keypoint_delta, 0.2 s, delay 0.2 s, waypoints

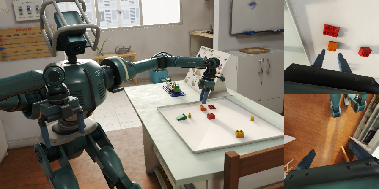R -275 376 776, 0 100 0, 72 0 70, 110. L 300 498 1373, -25 97 -1, 4 0 -100, 41. Base. Camera 558, -2 31 95, 100 7 0

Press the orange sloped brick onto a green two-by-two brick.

R500500500 L499508501503500500503501500 B500500500
